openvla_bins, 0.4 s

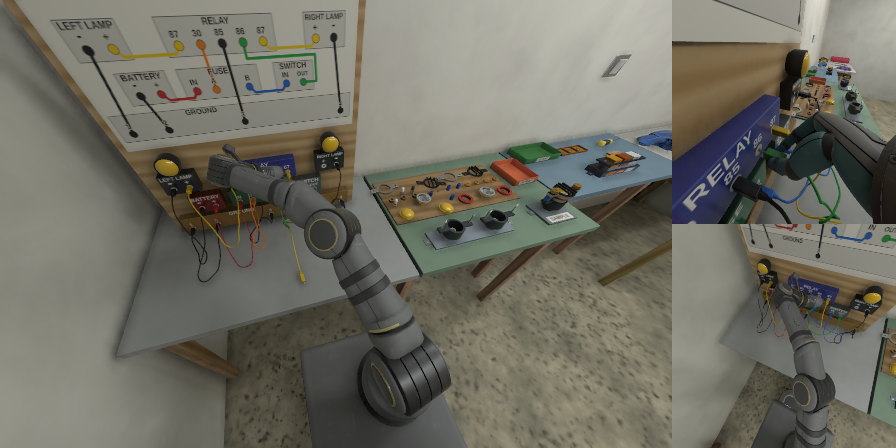R -197 -148 738, -18 5 98, 96 -20 18, 2, tips 13 29 104, 13 49 106, 6 37 55. Base. Head -15 48. Camera 669, 0 -67 -74

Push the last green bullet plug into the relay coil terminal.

128 128 128 128 128 128 0 128 128 128 128 127 128 128 129 127 128 128 128 128 128
